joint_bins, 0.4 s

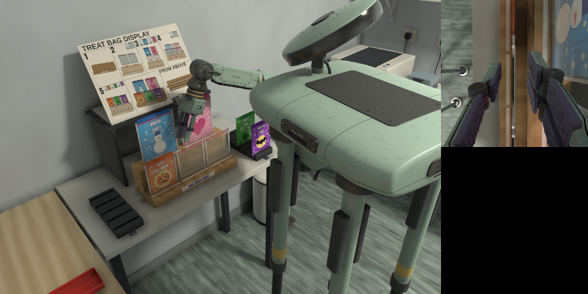R joints 36 99 -61 116 -61 87 -14, 556 251 223, -8 42 -90, 98 21 1, 30. Torso joints 610. Base. Camera -517 619 862, 77 -37 -53, -46 -88 -6

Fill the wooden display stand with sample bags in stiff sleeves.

167 111 140 129 136 152 95 64 128 128 128 128
